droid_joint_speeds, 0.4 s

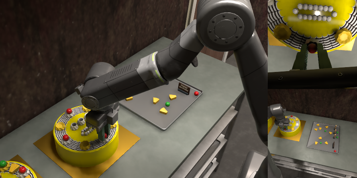R joints -20 45 79 0 55 19, 589 127 105, 0 0 -100, 2 -100 0, 19. Torso joints 438. Base. Camera 206 617 813, 38 -67 -64, -85 -52 3

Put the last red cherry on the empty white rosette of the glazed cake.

[0.00, -0.03, -0.01, 0.00, 0.04, 0.00, 0.78, 0.000, 0.000, 0.000, 0.000]
